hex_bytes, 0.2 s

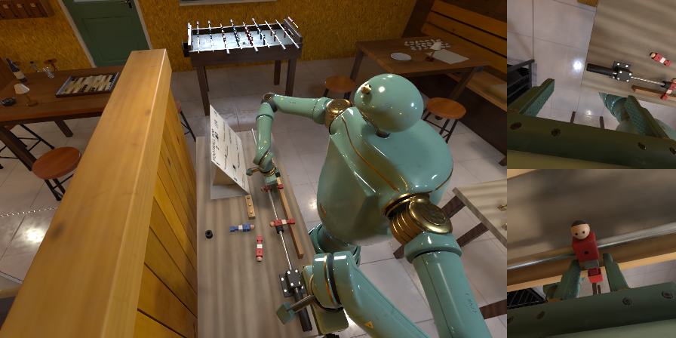R 92 863 677, 27 96 5, -17 0 99, 36. L 129 592 117, 0 100 0, -17 0 99, 110. Base. Camera 926, -1 74 68, 100 1 0

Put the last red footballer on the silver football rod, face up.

7CC7EB7397F87FD7E4A2D800800800800800800000800800800
